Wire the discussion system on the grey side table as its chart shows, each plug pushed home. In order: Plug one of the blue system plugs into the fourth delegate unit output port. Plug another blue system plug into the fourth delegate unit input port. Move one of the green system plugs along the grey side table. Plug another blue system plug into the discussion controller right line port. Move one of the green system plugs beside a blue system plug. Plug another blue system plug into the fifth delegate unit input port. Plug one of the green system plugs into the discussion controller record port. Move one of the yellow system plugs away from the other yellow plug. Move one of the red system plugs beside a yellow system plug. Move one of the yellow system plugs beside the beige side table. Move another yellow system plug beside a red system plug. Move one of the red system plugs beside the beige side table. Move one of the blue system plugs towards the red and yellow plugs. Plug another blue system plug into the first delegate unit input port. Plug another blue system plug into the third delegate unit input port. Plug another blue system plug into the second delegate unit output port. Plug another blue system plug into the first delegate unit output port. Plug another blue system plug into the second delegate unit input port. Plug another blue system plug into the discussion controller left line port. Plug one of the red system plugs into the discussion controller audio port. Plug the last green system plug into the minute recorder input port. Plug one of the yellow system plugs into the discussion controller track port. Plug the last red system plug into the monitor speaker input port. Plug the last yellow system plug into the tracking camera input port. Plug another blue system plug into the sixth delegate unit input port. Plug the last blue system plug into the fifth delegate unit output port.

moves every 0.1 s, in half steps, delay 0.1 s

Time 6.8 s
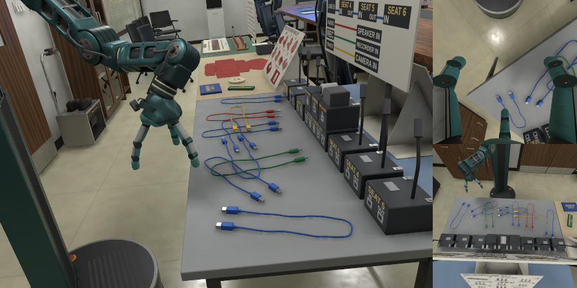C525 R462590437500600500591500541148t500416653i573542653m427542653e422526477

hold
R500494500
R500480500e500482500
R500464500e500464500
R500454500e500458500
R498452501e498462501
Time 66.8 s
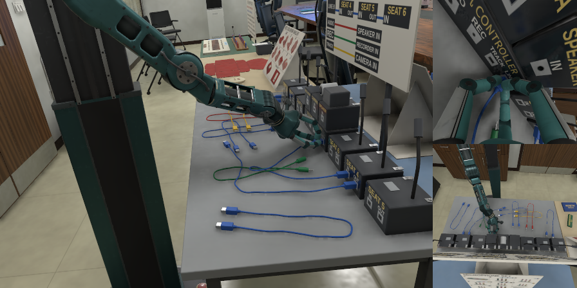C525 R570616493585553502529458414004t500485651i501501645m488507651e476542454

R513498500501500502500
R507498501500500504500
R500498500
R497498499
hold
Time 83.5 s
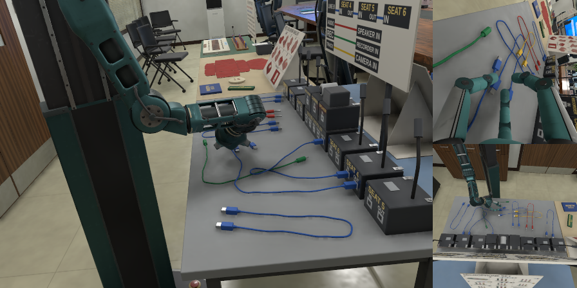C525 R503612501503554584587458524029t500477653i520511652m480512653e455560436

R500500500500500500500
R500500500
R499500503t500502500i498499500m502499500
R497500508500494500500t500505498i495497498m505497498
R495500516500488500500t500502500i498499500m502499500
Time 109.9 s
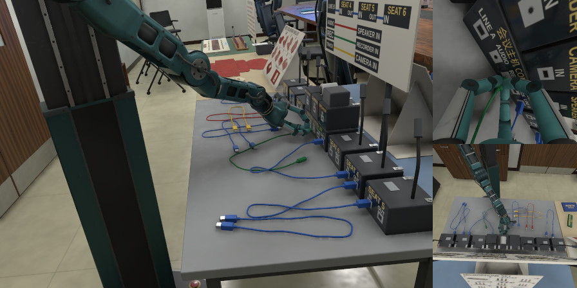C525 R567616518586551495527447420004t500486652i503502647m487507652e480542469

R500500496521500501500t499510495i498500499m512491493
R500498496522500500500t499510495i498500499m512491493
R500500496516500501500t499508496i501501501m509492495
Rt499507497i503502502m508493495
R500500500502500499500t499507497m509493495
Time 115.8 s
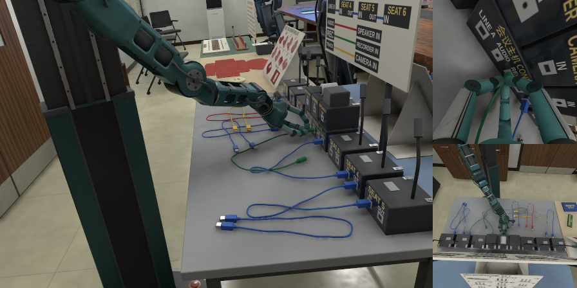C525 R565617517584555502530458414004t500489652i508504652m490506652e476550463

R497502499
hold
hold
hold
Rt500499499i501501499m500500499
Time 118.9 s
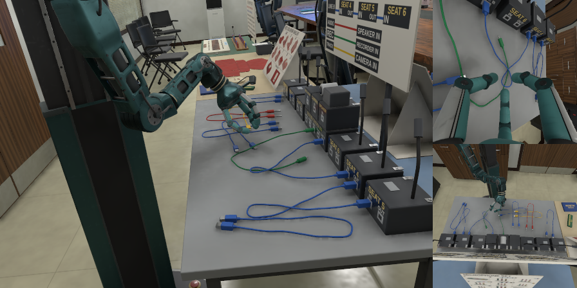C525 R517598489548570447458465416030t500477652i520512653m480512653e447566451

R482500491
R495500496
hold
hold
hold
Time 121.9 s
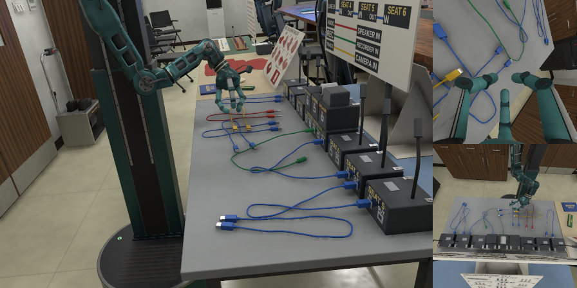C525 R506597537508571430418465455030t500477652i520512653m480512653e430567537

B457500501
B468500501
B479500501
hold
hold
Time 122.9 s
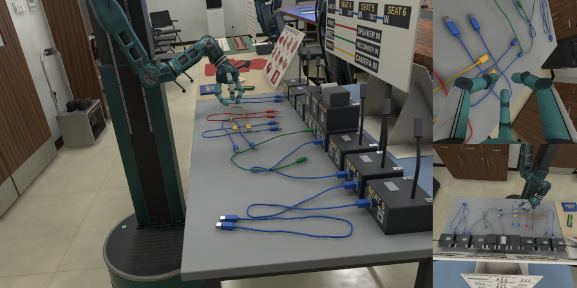C525 R506597556508570430418465455030t500477652i520512653m480512653e430567558

hold
hold
R500506500
R500520500e500518500
R500536500e500536500
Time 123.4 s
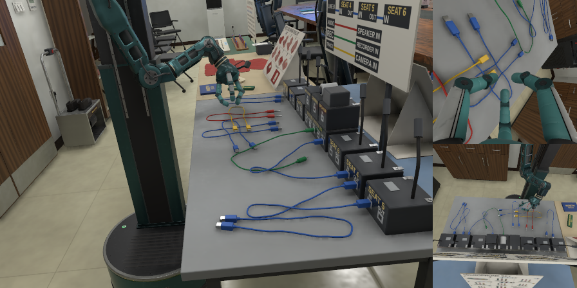C525 R506598555508571430418465455030t500477652i520512653m480512653e430567558

R500546500e500544500
R500548500e499542498
R500544500e499540498
R500536500e500540500
R500520500e503534501
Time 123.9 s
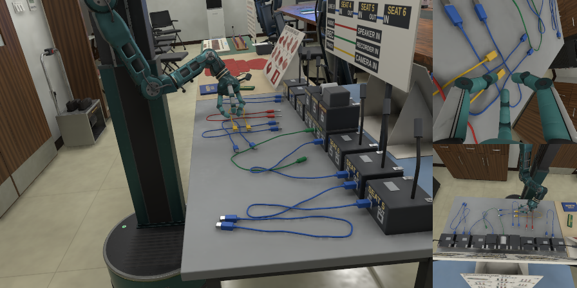C525 R506611555508570429418465455030t500477652i520512653m480512653e430577558

hold
hold
hold
hold
hold
R500502491496500500500t500502499i497499499m502499499
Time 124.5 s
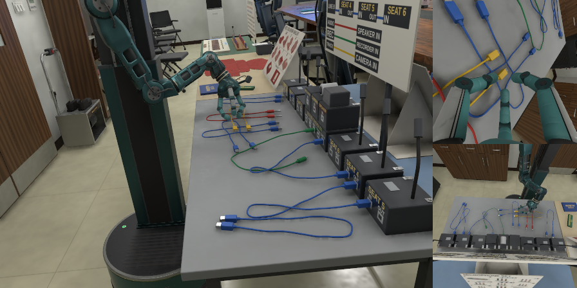C525 R506612555508571430418465455030t500477652i520512653m480512653e430582558

R499506480490502498500t500508497i490494496m510494496
R497510477486502498500t500502500i497498499m503499499
R498514479486502498500t500507498i491495496m509495496
R500518482486502498500t500498502i504502502m496502502
R500522487488502499500
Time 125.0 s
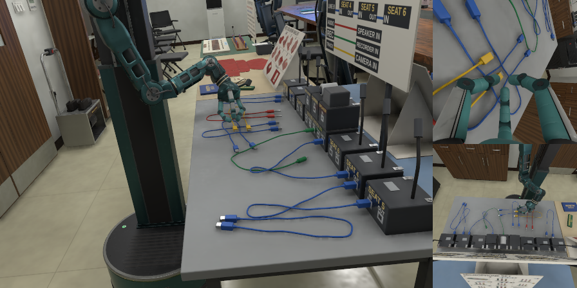C525 R506614551508564423417462460016t500482651i514508650m486508650e429582558

R500524491
R501522493
R500518496t500499500
R499514498500500500500t500503500i498499500m502499500
R502510499t500506500i496498500m504498500
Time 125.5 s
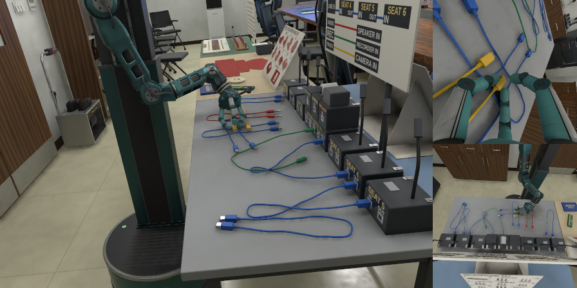C525 R506620548507560420416460463024t500480653i517510652m482510652e429582557

R502508499
Rt500502500i496498500m502499500
R499506498t500505498i494496497m507496497
Rt500517491i481489488m521488487
Rt500526484i472484477m532481476
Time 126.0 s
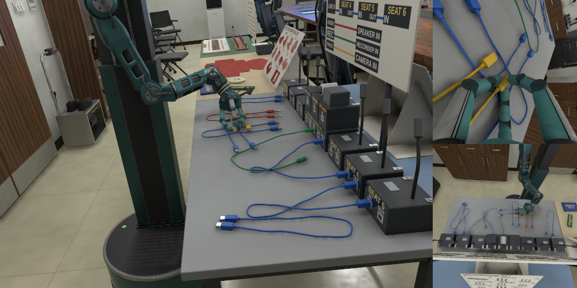C525 R507621548508559420416460462015t500485653i512507652m484509653e429582557

Rt500526483i476486480m533481474
Rt500525484i483490486m532482476
hold
Rt500525485i484491488
R496502497i485491488m531482477
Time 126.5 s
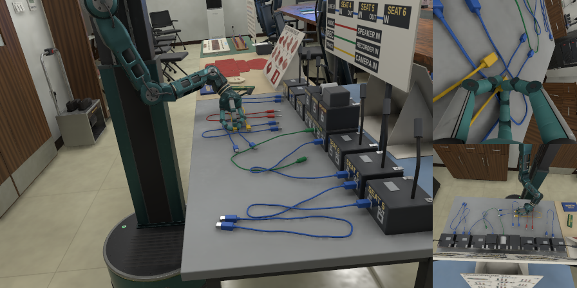C525 R507621548507559420416460463004t500486652i501501644m486508652e429582557

R491492496498502501500
R483480493498506501500
R473468492497508499500t500522487i488493491m527484481
R461464486496510500500t500517491i493496496m521488487
R446472479496514500500i494496496
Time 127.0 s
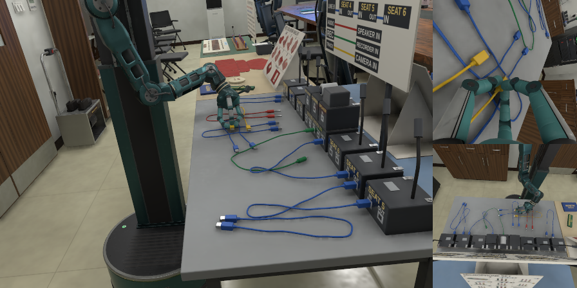C525 R503617547505558419415459466004t500486652i501501645m486508652e427583557

R433484472496520500500t500519489i491495494m524486484
R424494463494522501500t500521488i489494492m526485482
R423500457494522501500t500522487i488493491m528484481
R430506453496514502500m527484481
R443512455498506501500t500519489i491495494m524486484
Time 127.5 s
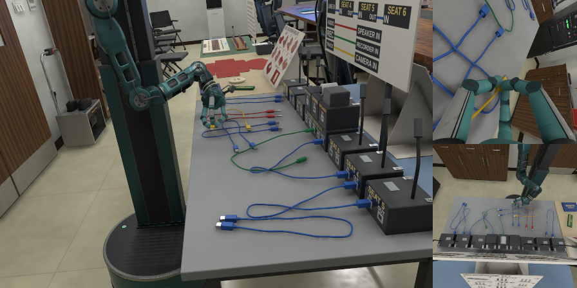C525 R484613538491555417411458483004t500486652i501500645m486508652e417585551

R459522465t500517491i493496496m522488487
R475530474t500515492i496497497m519489488
R489530488
R497524499
R501514502
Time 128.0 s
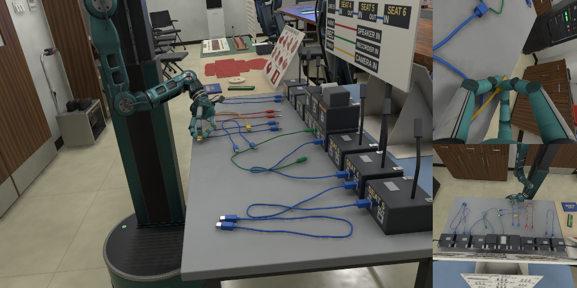C525 R474619529488554417410458485005t500486652i501501645m486508652e407586546

R500506500i496498498m519489489
R500502500
hold
hold
Rt500508497i498499499m510494495
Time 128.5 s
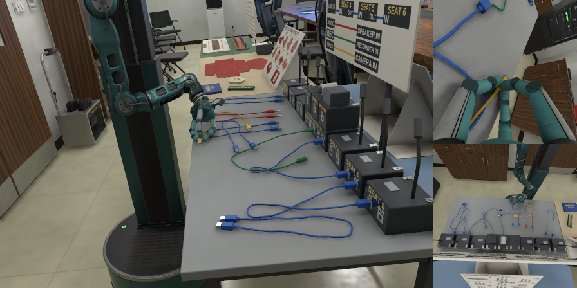C525 R474621530488554417411458485005t500486652i501501645m485508652e406586546

Rt500499500i499500500m501500500
Ri501501500m499500500
Rt500499499i502501500m499501499
Rt500499499i503502500m498501499
Rt500498500i503502501m498501500
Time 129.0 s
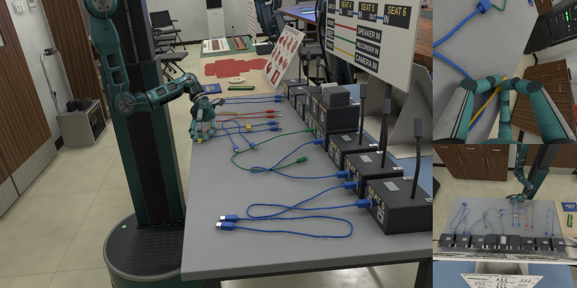C525 R474621530488554417411458485009t500483652i502501645m484509652e407586546

Rt500493500i510506504m494503500
Rt500494500i513507505
Ri512507505m494504500
Rt500497501i509505504m495503501
Rt500497501m495503501
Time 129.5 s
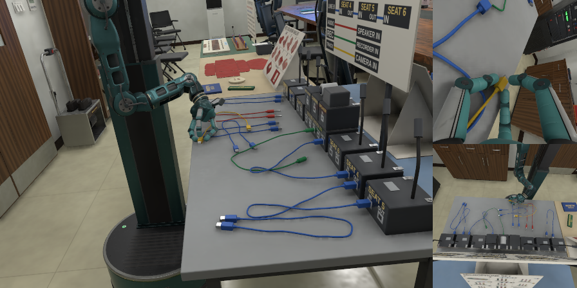C525 R474621530488554417411458485025t500478652i516509650m480512651e407586546

Rt500497501m495503502
Rt500497501i502501501
Rt500497501
Rt500497501
R500494500m495503502
R500474500
R506458503500494500500t500499500m499500501
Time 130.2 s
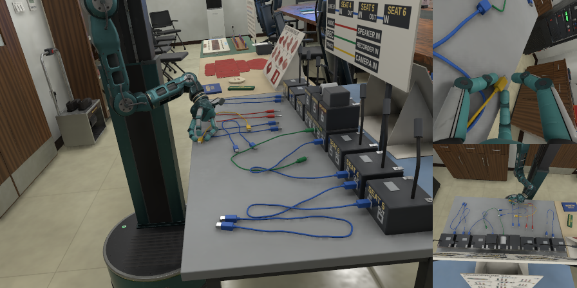C525 R474620530488554417411458485033t500476653i520511653m477513653e407586546

R521452514500482500500t500501500m504498500
R533456524500472500500t500502500m505497499
R540462529500468500500
R543472530501464502500
R543482531503462501500
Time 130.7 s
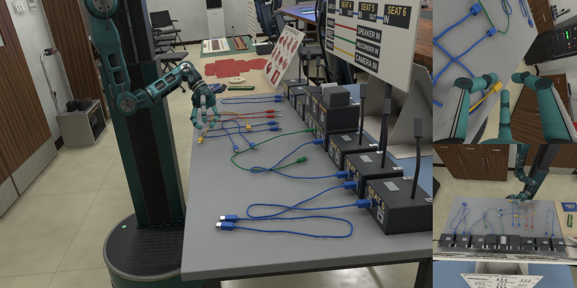C525 R481608534504555416415458469031t500476653i520512653m479512653e408586546

R543488531502464499500
R543492531500464500500
R544496533501462502500
R544498533503462501500
R544498533502462499500
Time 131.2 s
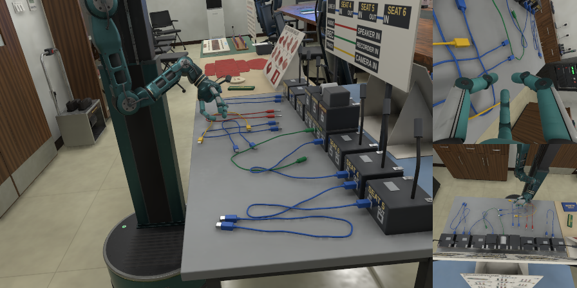C525 R494605544532556423432457441030t500477653i520512653m479512653e409586547

R543498534502462499500
R542500532500464500500
R544500533500464500500
R545502535502462499500
R543502534502462499500
